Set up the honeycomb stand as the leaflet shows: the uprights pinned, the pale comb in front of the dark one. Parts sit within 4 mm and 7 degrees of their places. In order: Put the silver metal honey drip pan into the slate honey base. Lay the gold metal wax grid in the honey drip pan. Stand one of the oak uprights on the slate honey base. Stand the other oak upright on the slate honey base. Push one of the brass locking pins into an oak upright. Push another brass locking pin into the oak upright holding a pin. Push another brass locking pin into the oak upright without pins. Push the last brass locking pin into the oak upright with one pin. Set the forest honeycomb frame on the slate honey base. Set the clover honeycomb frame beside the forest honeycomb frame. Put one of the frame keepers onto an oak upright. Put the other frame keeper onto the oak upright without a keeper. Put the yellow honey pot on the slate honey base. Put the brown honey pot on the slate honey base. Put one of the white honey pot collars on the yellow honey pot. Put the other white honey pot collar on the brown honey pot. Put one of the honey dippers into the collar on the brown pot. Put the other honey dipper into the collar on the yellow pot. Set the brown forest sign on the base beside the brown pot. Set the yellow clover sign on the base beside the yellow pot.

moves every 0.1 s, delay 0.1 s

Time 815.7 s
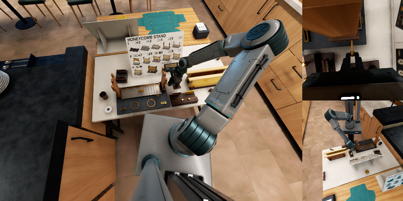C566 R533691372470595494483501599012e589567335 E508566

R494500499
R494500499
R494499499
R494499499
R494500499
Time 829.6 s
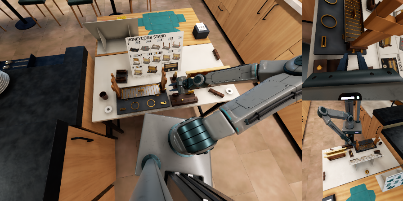C566 R532678356441578523481460590025e616571308 E508566

R508477486483501477500
R509476485483499475500
R508475484484498474500
R506474482486497474500
R504474479487496473500
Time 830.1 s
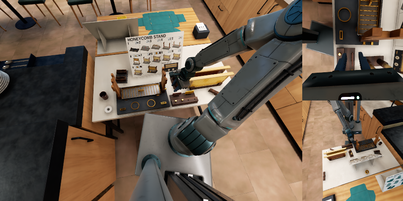C566 R536665348481598497472497596033e578536310 E508566

R501477475490495472500
R497480473493494471500
R494488471497493470500
R493496471500493470500
R494508477504494471500
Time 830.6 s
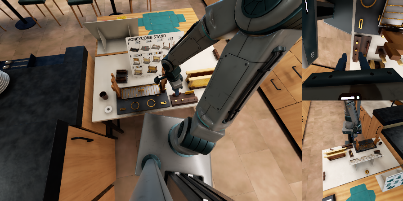C566 R536656336526595486469522593033e548525306 E508566

R498519484508495472500
R502526493511496473500
R505527500514497473500e445548553
R508526504516499474500
R510525506517501476500
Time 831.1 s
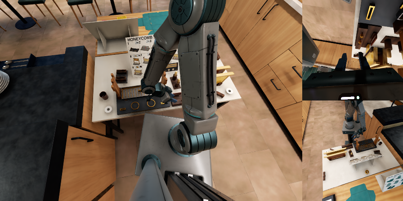C566 R535665329570571503474522594033e523540327 E508566

R512526509518502477500
R513529510517503478500
R514530511513503483500
R513528511508502490500
R512521508504501496500
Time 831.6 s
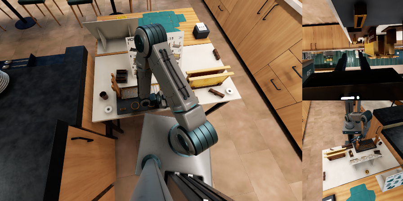C566 R542680334593533516483502598033e497573342 E508566

R509514505
R505507503
R502503501
hold
hold
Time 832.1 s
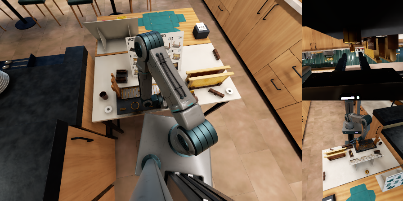C566 R545686337594531516483500599033e495582346 E508566

R506501501
R513503503
R518505503500500499500
R518506503
R516505502
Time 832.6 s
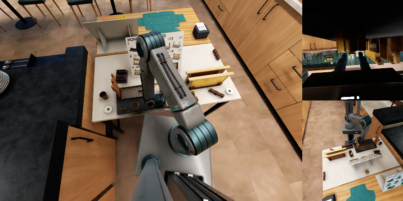C566 R550687337594531516483500599033e497583347 E508566

R514504502
R510503501
R506502501
R503501501
hold
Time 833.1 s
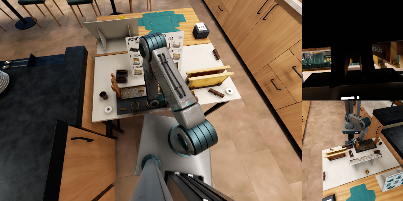C566 R556689339594530516483500599033e499586349 E508566

hold
R500500500500500500474
hold
hold
hold
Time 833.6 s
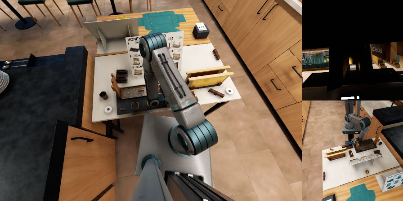C566 R556689339594530516483500599013e499586349 E508566

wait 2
R500493500
R500487500
R500482500
R499480499e506479495
R496479494e505478494
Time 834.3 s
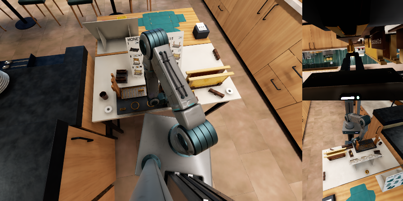C566 R556684339594531516483500599012e500581348 E508566

R490480488500502501500
R478481479500506503500
R466482472499512506500
R459485471500519509500
R456488474500524511500
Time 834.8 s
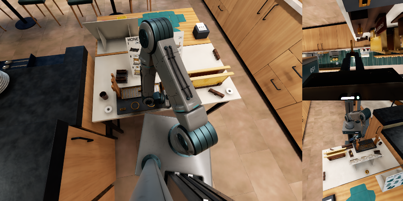C566 R545673329593537505494500600012e501568342 E508566

R457491478501527513500
R459493482502528514500
R460494486504528514500
R459494488505528513500
R458495490506528512500
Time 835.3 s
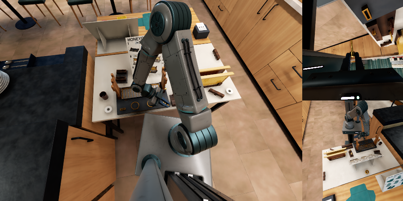C566 R523669319575558467541499591012e511555337 E508566

R457495492507528511500
R457495494509528511500
R457495496510528510500e517485491
R457495498510528509500
R456495499511528508500
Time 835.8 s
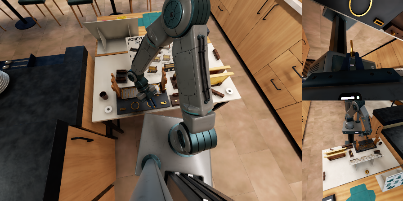C566 R504667315544574450576499565012e519546333 E508566

R456494501512528507500
R456494502513528506500
R457495503513528505500
R458496504513528503500
R459496505514528501500
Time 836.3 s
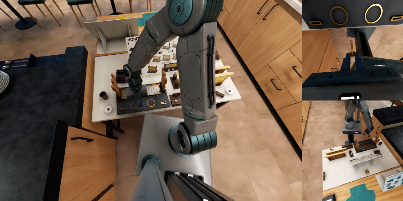C566 R479663315508589456599500516012e520539325 E508566

R459495506514528500500
R459495506514527499500
R461496507514527498500
R461497507513527496500
R462497507513527495500
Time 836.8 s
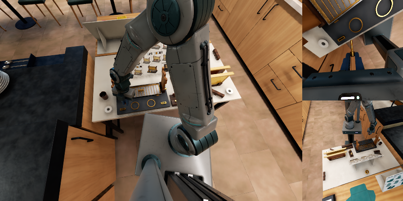C566 R458661318493598480594500467012e511533312 E508566

R463499508512527494500
R464500508512527493500
R465503509511527491500
R466507510510527490500
R469513513509527489500
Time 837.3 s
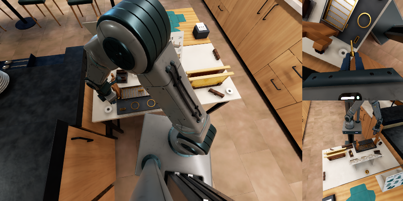C566 R438661323502600502567500426012e491536297 E508566

R472518516508527488500
R477526520506526488500
R481533524505525489500
R486539528504520491500e466552517
R490540529502514493500
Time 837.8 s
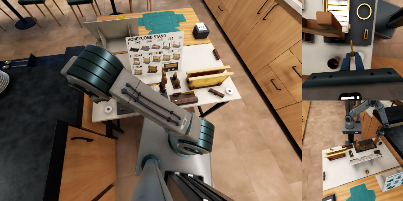C566 R425674333526596507527500404012e468556293 E508566

R494536526501507497500
R496530520500503499500
R498521512
R500514505
R500506501
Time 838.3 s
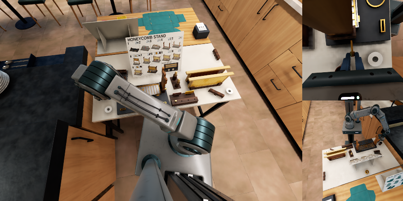C566 R422690343531595505517500401012e459576302 E508566

hold
hold
hold
R501500500
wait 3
R500500501
R501499503
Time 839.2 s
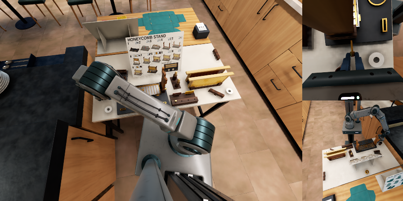C566 R423691343531595505517500401012e459577303 E508566

R503499505
R505499505
R506500503
R506500501
R506500500
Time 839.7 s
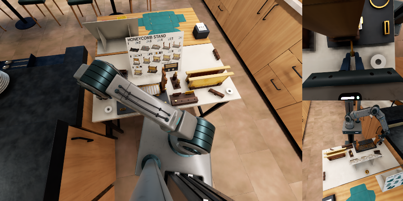C566 R424691345531595505517500401012e459577304 E508566

R506500501
R506500501
R506500501
R506499501
R506499501
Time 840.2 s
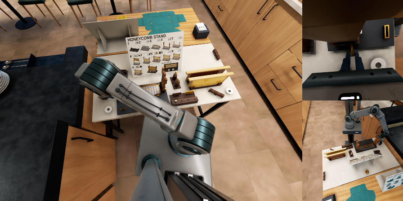C566 R427691345531595505517500401012e460575304 E508566

R506500501
R506500501
R506499501
R506499501
R506500501
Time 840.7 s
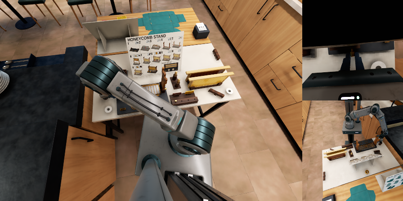C566 R431691346531595505517500401012e461573304 E508566

R506500501
R507500501
hold
hold
R500500500
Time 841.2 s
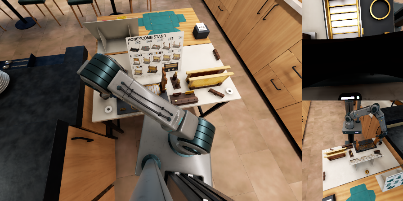C566 R433691346530595505517500401012e462572305 E508566

hold
hold
hold
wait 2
R501500500500500500513
hold
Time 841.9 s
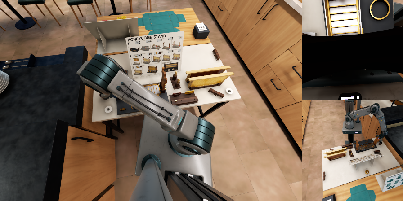C566 R432691346531595505517500401012e462572305 E508566

hold
hold
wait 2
R497490500
R493479499
R489466500500500501500
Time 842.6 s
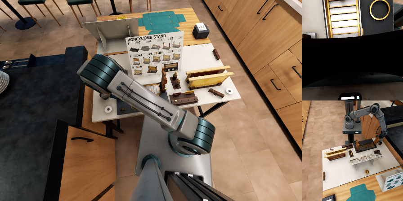C566 R432690346531595505517500401025e462572304 E508566

R487457501500500502500
R485449504500501505500
R486445504499503507508
R490444505498504511500
R496444506498505514500
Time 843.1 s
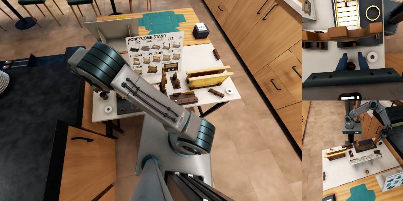C566 R425667347525597504515500401033e468559302 E508566

R506446507498505517500
R515449508498506518500
R528458508499506518500
R539468509499506518500
R547479507499506519500
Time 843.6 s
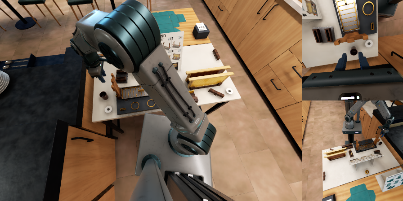C566 R430640351495600500505500400033e490538301 E508566

R551486507500506519500
R553493506500506518500
R553496506501506518500
R553499506501506518500
R554499505501506518500
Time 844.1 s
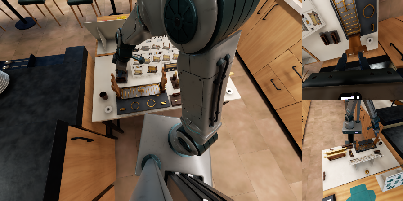C566 R456634354462593503494500400033e519524298 E508566

R554500504502506519500
R553500504503506519500
R554500503503506518500
R554500502503506518500
R554500500504505519500
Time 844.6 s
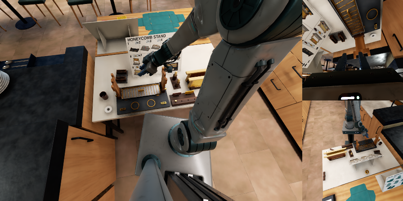C566 R485634356435575512482500402033e536521296 E508566

R554501499505505518500
R554504496505506518500
R553506493505506518500
R552512489504505516500
R549519486504504514500
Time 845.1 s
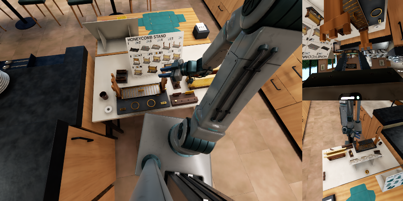C566 R513635355416548525472501404033e551526307 E508566

R544526483503503511500
R540533481503503508500
R534539480
R530544480500500502500
R527547480
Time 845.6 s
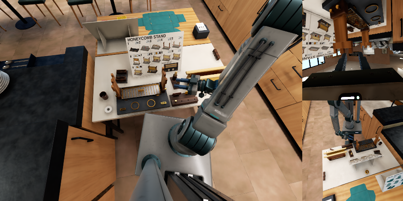C566 R535649346411531533466501406033e575544324 E508566

R524548481500500500500
R522549482e532550516
R519548483
R515543487
R511535490
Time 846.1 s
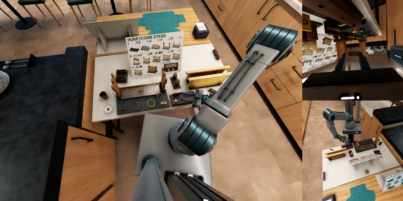C566 R548674336410530533466500406033e595570333 E508566

R505524493
R501515497
R500507499
hold
hold
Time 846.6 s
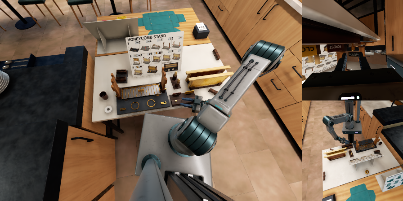C566 R551686333410530533466500406033e601583334 E508566

hold
R494502502
R489504503
R486505505499501500500
R486505505
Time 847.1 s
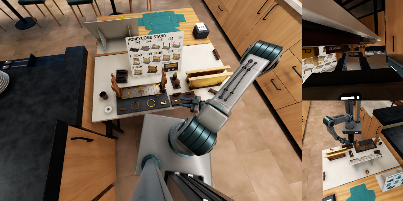C566 R548687334411531533466500406033e600583335 E508566

R486505505
R488504504500500499500
R491503503
R494502502
hold
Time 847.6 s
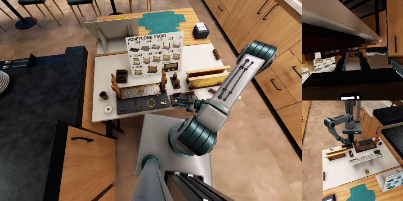C566 R542689336411531533465500406033e598585338 E508566

hold
R500500500500500500474
hold
hold
hold
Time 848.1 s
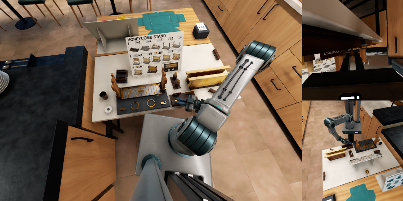C566 R542689337411531533465500406013e598586338 E508566

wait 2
R500493500
R500486500
R500481500
R500479500
R498476503e489475497
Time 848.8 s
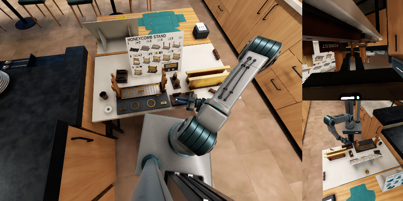C566 R542684337411532533465500406013e597580337 E508566

R496472507e484470497
R491464513499499498500
R488457518498498495500
R485454521498497492500
R484454522497496490500
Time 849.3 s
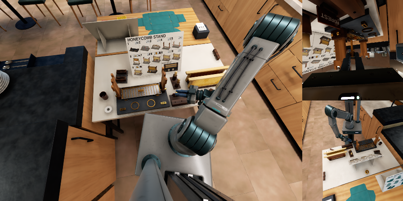C566 R538666343412537531467500406013e585560333 E508566

R483455522496495487500
R481457522495495484500
R478459523495495483500
R476461524496494483500
R471466524496494483500
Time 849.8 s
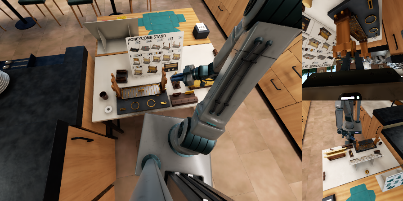C566 R528643355423561519476500403012e556530313 E508566

R465472523496494483500
R458482522497494482500
R454492521498495482500
R451502518498495483500
R450508515498495483500
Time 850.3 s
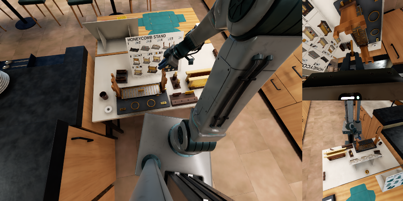C566 R509633365443582509486500401012e540522299 E508566

R450512513498494482500
R451514512499494482500
R451516511499495482500
R451517511500495482500
R451517510500494482500
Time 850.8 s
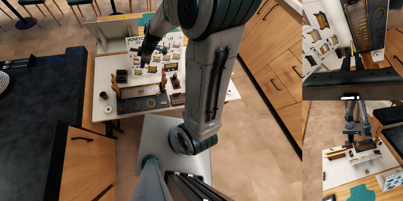C566 R483639372471596501497500400012e523527307 E508566

R451516508500494482500
R452516507501495482500
R452517506502495482500
R452518504502494483500
R452520502502494483500
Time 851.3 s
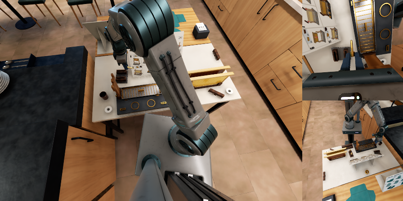C566 R455649376507600501508500400012e495542313 E508566

R452522498502495485500
R453524493502496488500
R457528488501497491500
R461532483501498494500
R468537477
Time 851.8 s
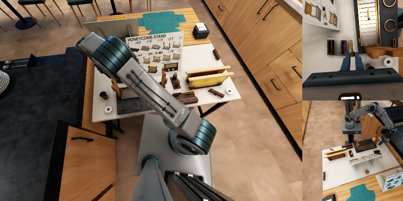C566 R431662373530595505516500401012e471566314 E508566

R474540471
R483541468
R489540469
R496536473
R500531479500499500500
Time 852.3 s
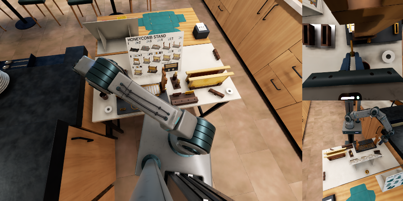C566 R421682358531595506516500401013e461579308 E508566

R501522487
R501514494500500500500
R501506498
hold
hold
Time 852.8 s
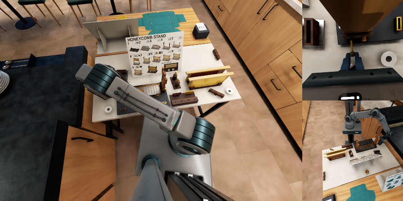C566 R421691353531595506517500401012e458583306 E508566

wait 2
R501500500
R503500500
R505500501
R506500501
R506500501
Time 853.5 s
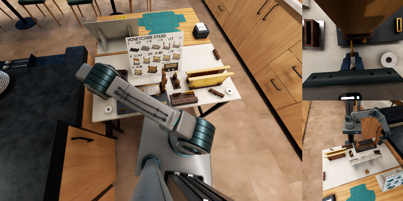C566 R422691353531595506517501401012e458582306 E508566

R506500501
R506499501
R507500501
R506500501
R506500501
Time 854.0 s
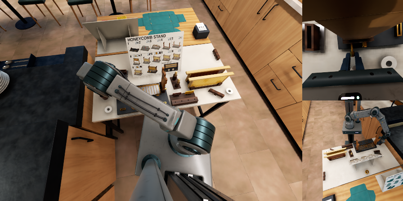C566 R425691354531595506517501401012e459580306 E508566

R506499501
R506499501
R506499501
R507500501
R507500501
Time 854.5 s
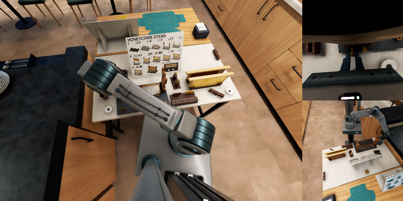C566 R428691354531595506517501401012e460578306 E508566

R506500501
R506500501
R506500501
R504499501
R503499500
